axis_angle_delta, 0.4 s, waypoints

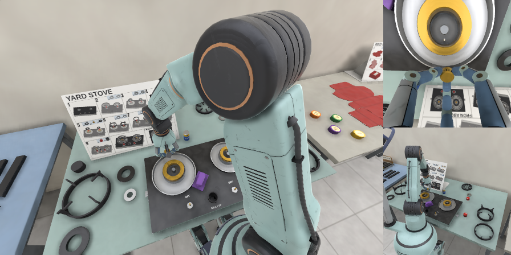R 402 114 112, 1 0 -100, 61 79 0, 22, tips 0 -19 146, 17 9 146, -17 9 146. Base. Head -28 49. Camera 44 174 684, 58 -30 -76, -46 -89 0

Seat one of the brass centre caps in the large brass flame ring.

position: -7.5 0.7 1.0; rotation: -0.39 0.92 0.09 0.4; gripper: 0.8; thumb: 0.0 1.2 -0.5; index: -1.5 -0.8 -0.8; middle: 1.5 -0.8 -0.8
